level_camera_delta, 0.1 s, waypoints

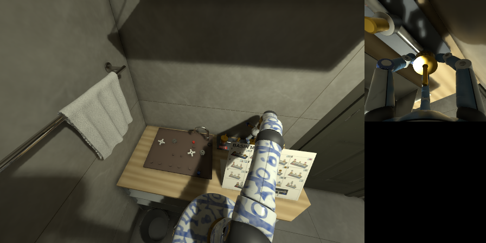R 514 763 551, -1 100 0, 99 1 14, 48, tips 0 -32 147, 27 17 147, -27 17 147. Base. Camera 833, 0 71 71, 100 0 0

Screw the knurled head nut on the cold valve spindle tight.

R499500500500465500504t500498500i503501499m498502499 B500500501
